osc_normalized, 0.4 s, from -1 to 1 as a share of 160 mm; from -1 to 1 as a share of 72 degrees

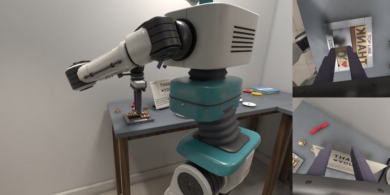R 470 -199 1069, 48 5 -88, 4 -100 -4, 46. L 370 82 863, 0 0 -100, 93 -37 0, 27. Base. Camera -264 559 1174, 73 -62 -29, -65 -76 -1

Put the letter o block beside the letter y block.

[0.000, 0.000, 0.000, 0.000, 0.000, 0.000, 0.28, 0.000, -0.006, -0.158, 0.000, 0.000, 0.000, 0.67, 0.000, 0.000, 0.000]
